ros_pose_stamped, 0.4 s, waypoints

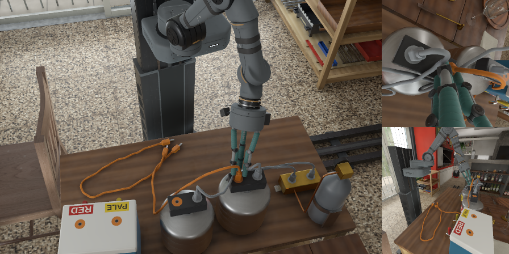R 638 -28 256, 47 -30 -83, 72 -42 56, 21. Base. Camera 1185 -429 1265, -58 25 -77, 39 92 1
pose: {position: {x: 0.6376, y: -0.0278, z: 0.2563}, orientation: {x: 0.832, y: 0.473, z: 0.137, w: 0.256}}
gripper: {position: 0.0208}
base: {forward: 0.0000, left: 0.0000, turn_left: 0.000}

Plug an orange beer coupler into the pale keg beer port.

pose: {position: {x: 0.6368, y: -0.0297, z: 0.2542}, orientation: {x: 0.812, y: 0.507, z: 0.147, w: 0.248}}
gripper: {position: 0.0000}
